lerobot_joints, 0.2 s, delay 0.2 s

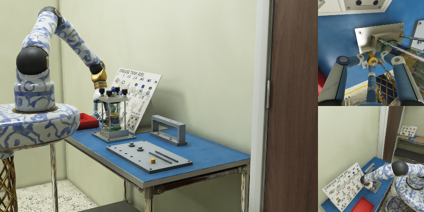R joints -64 56 -34 96 15 49 153, 438 223 55, 0 -38 -93, -56 -77 31, 19, tips 0 -16 145, 17 9 147, -14 11 145. Torso joints 581. Base. Camera -327 -1491 472, 51 84 -19, 85 -52 0
{"j1.pos": -64.1, "j2.pos": 56.5, "j3.pos": -33.9, "j4.pos": 95.6, "j5.pos": 14.5, "j6.pos": 49.3, "j7.pos": 153.2, "grip.pos": 14, "thumb_x.pos": 0.0, "thumb_y.pos": -15.8, "thumb_z.pos": 145.1, "index_x.pos": 17.1, "index_y.pos": 9.2, "index_z.pos": 147.4, "middle_x.pos": -13.7, "middle_y.pos": 11.0, "middle_z.pos": 145.4, "t1.pos": 581.0, "forward.pos": 0.0, "left.pos": 0.0, "turn_left.pos": 0.0}

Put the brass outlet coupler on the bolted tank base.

{"j1.pos": -63.8, "j2.pos": 56.1, "j3.pos": -33.1, "j4.pos": 95.5, "j5.pos": 12.9, "j6.pos": 49.6, "j7.pos": 149.7, "grip.pos": 18, "thumb_x.pos": 0.0, "thumb_y.pos": -19.2, "thumb_z.pos": 145.3, "index_x.pos": 20.0, "index_y.pos": 10.6, "index_z.pos": 147.7, "middle_x.pos": -15.4, "middle_y.pos": 12.0, "middle_z.pos": 145.8, "t1.pos": 580.9, "forward.pos": 0.0, "left.pos": 0.1, "turn_left.pos": 0.0}
